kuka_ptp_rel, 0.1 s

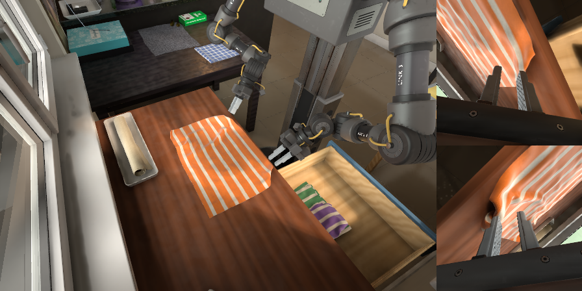R joints 24 24 -122 108 83 -55 -115, 304 -101 865, 67 22 -71, 23 85 48, 24. L joints 26 43 -121 113 66 -46 -86, 318 221 865, 67 -20 -72, -41 71 -57, 24. Torso joints 940. Camera 783 602 1606, -32 -57 -76, -86 51 -1

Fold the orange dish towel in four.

R: PTP_REL {A1 -0.24, A2 0.26, A3 0.69, A4 0.21, A5 -0.58, A6 0.04, A7 -0.11}
L: PTP_REL {A1 -0.10, A2 0.10, A3 0.36, A4 0.11, A5 -0.31, A6 -0.09, A7 -0.02}
